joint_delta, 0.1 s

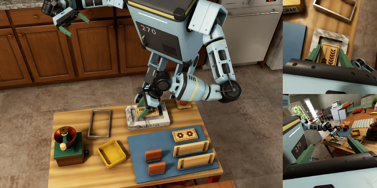R joints 45 70 -5 113 -34 70 -52, 403 -264 350, 4 98 -20, 99 -7 -13, 110. L joints 59 44 -50 122 -130 77 14, 463 146 63, 34 -35 -87, -72 -70 0, 57. Torso joints 438. Base. Camera 1190 671 1081, -57 -41 -71, -58 81 0

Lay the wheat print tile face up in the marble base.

L499500499500496499500490 B500500500
